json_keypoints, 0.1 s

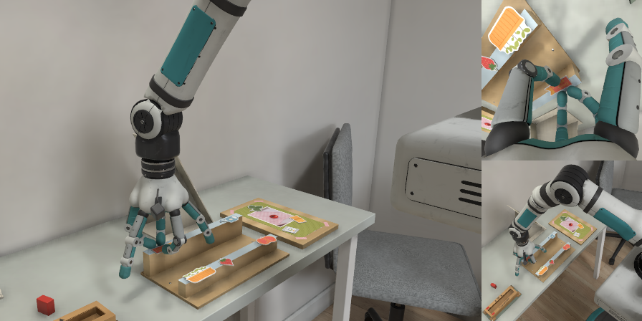R 612 165 52, 0 0 -100, 100 -5 0, 19, tips 0 -18 133, 95 -31 142, 10 14 132, -10 14 132, -94 -31 142. Base. Camera -10 630 451, 65 -71 -28, -74 -68 2
{"arm": {"points": [611.1, 165.6, 171.5, 592.3, 166.4, 51.4, 631.0, 164.5, 51.6], "thumb": [0.0, -17.7, 132.9], "index": [94.6, -30.7, 142.1], "middle": [9.7, 14.4, 132.4], "ring": [-9.5, 14.2, 132.4], "little": [-94.2, -31.0, 142.4]}, "base": [0.0, 0.0, 0.000]}

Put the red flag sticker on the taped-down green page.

{"arm": {"points": [617.0, 165.6, 171.0, 599.9, 165.9, 51.6, 623.7, 164.9, 50.6], "thumb": [0.0, -14.1, 130.4], "index": [93.5, -30.7, 142.8], "middle": [8.9, 11.9, 130.4], "ring": [-8.7, 11.7, 130.4], "little": [-94.5, -31.0, 142.4]}, "base": [0.0, -0.1, 0.000]}
